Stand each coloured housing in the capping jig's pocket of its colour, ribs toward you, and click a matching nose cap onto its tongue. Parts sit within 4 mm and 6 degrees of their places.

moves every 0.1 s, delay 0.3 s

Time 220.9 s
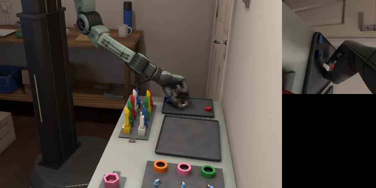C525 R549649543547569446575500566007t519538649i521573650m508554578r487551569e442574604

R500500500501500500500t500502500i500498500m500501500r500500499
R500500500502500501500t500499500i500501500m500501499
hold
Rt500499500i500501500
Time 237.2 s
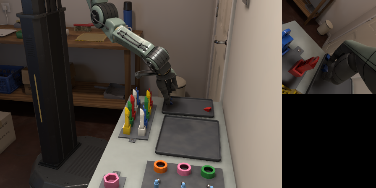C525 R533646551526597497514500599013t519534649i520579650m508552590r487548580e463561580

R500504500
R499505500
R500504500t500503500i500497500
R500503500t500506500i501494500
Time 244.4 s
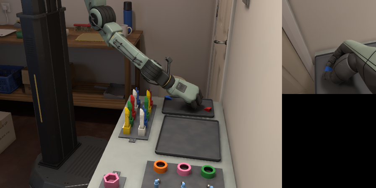C525 R563649551539577551580500440007t520537649i521573651m508552589r487548580e459565588

R497486500498502501500i500497499m500500496r500500496
R493483501497504503500m500500496
R490484501495507505500m500500496r500501497
R488485501494508506500r500501498
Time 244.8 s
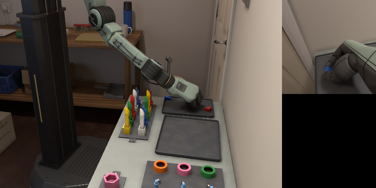C525 R562647551539577550579500439007t520537648i522573650m508552586r487548576e456568591

R488486501493508506500t501505499i501495499m500501498r500501498
R486486500493509507500t501506498i501494498m500501497r500501497
R482486500493510509500t501507498i501493498m500500497
R479487500492511510500t501508498i501492498m500500497r500501497
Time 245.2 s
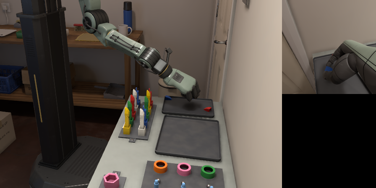C525 R558640551537584539572500431007t520537648i521573650m508553581r487549572e447573601

R478487500492512510500t501509498i501491498m500501497
R476487499492513512500r500501498
R471487498492515514500t501509498
R467487498493516516500
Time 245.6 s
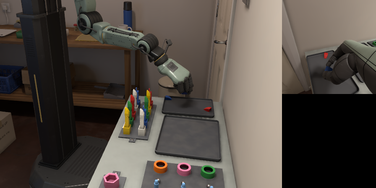C525 R549634550531592523560500420007t520537648i521572650m508553578r487551569e439575609

R464485497493518519500
R459483496493520522500
R457484495494521524500
R456486494497522525500
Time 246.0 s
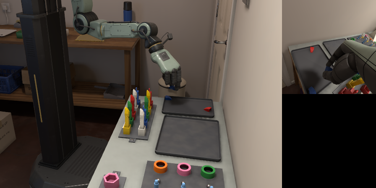C525 R534628548514599506539500408007t520538648i521572650m508554576r487551567e436576613

R457490494499522525500
R460498494501520524500
R468505495502516520500
R479509497502510513500
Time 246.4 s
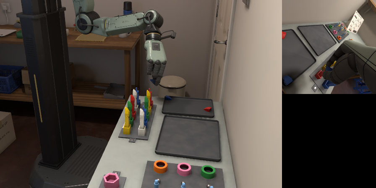C525 R513620545481598499506500400007t520538648i521572650m508554576r487551567e442575611

R489509499502505508500
R496505499501502504500t501506499i501494498
R499501500t500504499i500496499m500499501r500500501
Rm500499502r500499502
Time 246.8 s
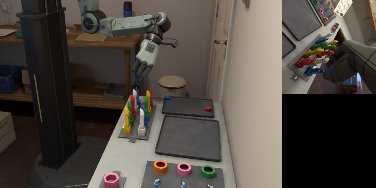C525 R500622544459591507485500401007t520538648i521572650m508554576r487551567e448573608

Rm500499503r500499503
hold
R500501500t501505499i501494498m500500502r500499502
R500504500499500500500t501508498i501491497m499500500r499500500
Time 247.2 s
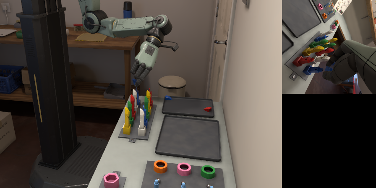C525 R500623544457590507484500401007t520537648i521573650m508553578r487551569e448573608

R500508500497501500500m500500498r500501498
R501511500497501501500t501509498m500501497
R502512500r500501498
R503511499
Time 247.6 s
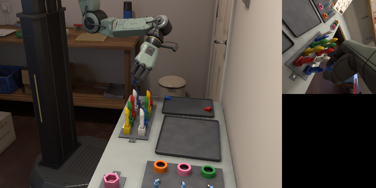C525 R500624543457590506484499401007t520537648i521572650m508553579r486550571e448573608

R502510499
R501509500
R501508500
hold
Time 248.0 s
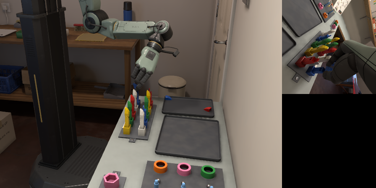C525 R500629543456590505483497401007t520537648i521572650m508554577r486552568e449573608

hold
R500500500t502511497i502490497m500500499r500500499
Rt502513496i502488496
Rt502515496i502486496
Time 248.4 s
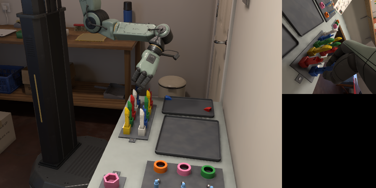C525 R501631543456590505483497401007t519537648i521572650m508554577r486552568e450573608

Rt502510498i501491498
Rt501507498i501493498
R500501500500500501500t500503499i500497499
Rt500500499i500500499
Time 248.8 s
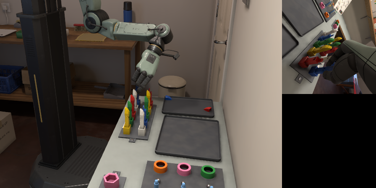C525 R501631543456590505483497401006t519538648i521572650m508554576r486552567e449573608

R500500500500500501500t500499500
R500500500i500501500
Rt500499500i500501500
Rt501498500i500503500
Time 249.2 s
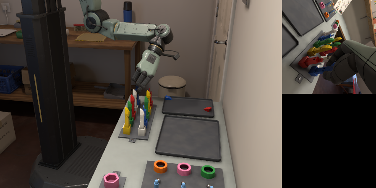C525 R501632543455589505483497401008t519536648i521573650m508554576r486552567e450573607

Rt501497500
R500499500t500498500i499503500m500500502r500499502
R500492500t499500500r500498506
R501484500500498499500t500501500i500502500m500499508r500497508
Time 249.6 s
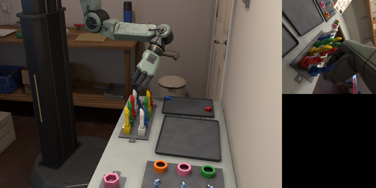C525 R501632543455589505483497401011t520535648i521575650m508554576r486552567e450573607

R508479501500489500500i500501500m500497507r500498508
R516479501500479502500m500499508r500499506
R525488501499470503500m499500506
R532498501498465504500m499501504r500500502
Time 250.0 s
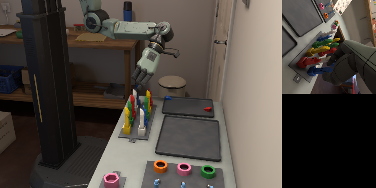C525 R501627543455589503487497401013t519534648i521578650m508553581r486549574e449573608

R534501501497463504500m500500503
R534503501497462504500m500500502
R533503501496462503500t500499500
R533503501496462502500
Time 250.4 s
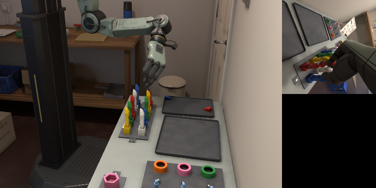C525 R514622543454587480534496406012t520534648i521579650m508552588r486548579e444574612

R531503501496463501500
R528503500496465500500
R524503499497469499500
R520503499497474499500
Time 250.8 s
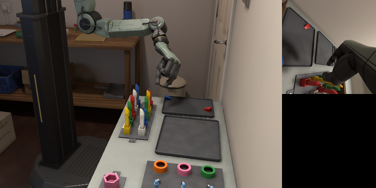C525 R529623542469582452580495440013t519533648i521579650m508552589r486548579e438576614

R518503499497477499500
R517503499498479499500
R516502499498480499500
R514501498498482499500
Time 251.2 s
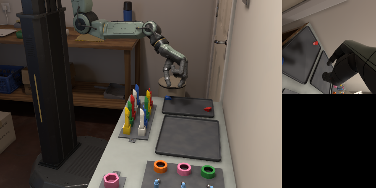C525 R541624541494579439598493481013t519533648i521579650m508552590r486548579e435576614

R513502498499483499500
R514502498499483499500
R514502497498482499500
R513502497498482499500
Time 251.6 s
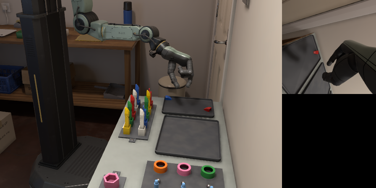C525 R548624541513576437599493511013t519533648i521579650m508552590r486548579e437576612

R513502498499483499500
R514502498499483498500
R515503498498482498500
R516505497498480498500
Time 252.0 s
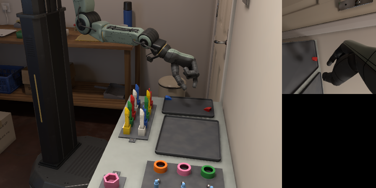C525 R555625540530574440593492537013t519533648i521579650m508552590r486548579e441575607

R517508496499479498500
R518508495499479498500
R515511496499482498500
R510517498499488499500
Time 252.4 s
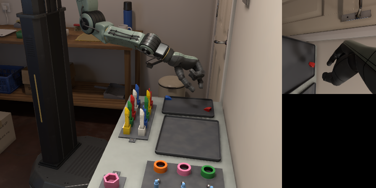C525 R563627539548572450578491562013t519533648i521579650m508552590r486548579e449571598

R507520499499491499500
R507520499499492499500
R506520499500494500500
R504519499500496500500
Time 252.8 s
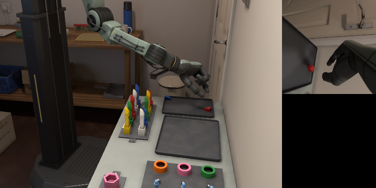C525 R569633539561569461561490579013t519533648i521579650m508552590r486548579e459565588

R502513499
R500505500
hold
hold
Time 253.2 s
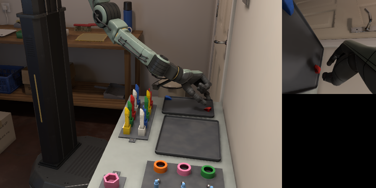C525 R572642538565568466554490584013t519533648i521579650m508552590r486548579e467559580

hold
R500501500
R501502500
R504505498
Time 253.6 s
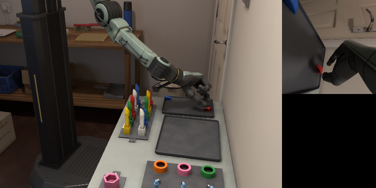C525 R572642538564568466554490584013t519533648i521579650m508552590r486548579e467559580

R506508496
R506508496
R503508498
R500505499500501501500e517478484
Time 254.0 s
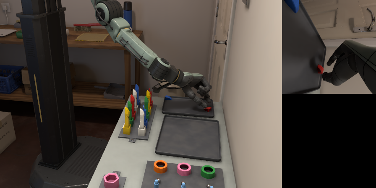C525 R573644538565568466554490584013t519533648i521579650m508552590r486548579e471555576

Re508490493
hold
hold
hold
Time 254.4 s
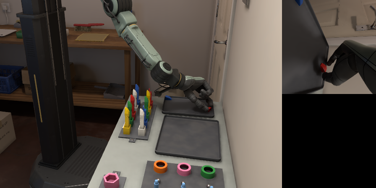C525 R574647537564569465555491583013t519533648i521579650m508552590r486548579e478546570

hold
R501500500
hold
R500501500
